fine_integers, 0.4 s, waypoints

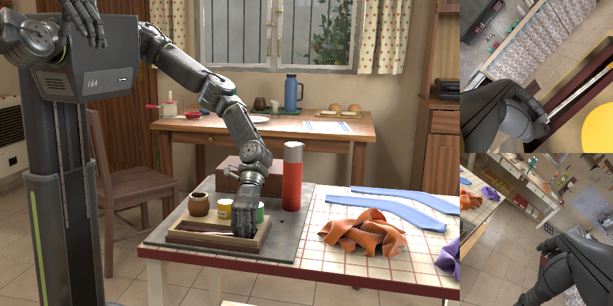R 398 -351 1283, 0 0 -100, 100 0 0, 81, tips 13 -10 103, 18 89 104, 3 90 105, -11 90 102, -24 88 86. L 565 -46 823, 5 -12 -99, -19 97 -13, 13, tips 13 -24 105, 18 -50 106, 4 -49 105, -11 -42 102, -23 -44 92. Base. Camera 1036 -952 1305, -47 84 -26, 88 48 0
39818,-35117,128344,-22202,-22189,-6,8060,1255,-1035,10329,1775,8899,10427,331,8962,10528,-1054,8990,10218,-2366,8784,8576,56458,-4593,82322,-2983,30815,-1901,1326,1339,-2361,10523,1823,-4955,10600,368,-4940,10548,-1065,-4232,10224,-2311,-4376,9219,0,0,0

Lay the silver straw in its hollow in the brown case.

39823,-35112,128344,-22203,-22190,3,8060,1252,-1034,10330,1776,8898,10428,330,8961,10529,-1056,8989,10218,-2367,8783,8577,56401,-4554,82323,-2982,30824,-1906,2053,1339,-1981,10521,1814,-5402,10613,368,-5282,10562,-1064,-4712,10219,-2310,-4859,9216,-1,0,-3
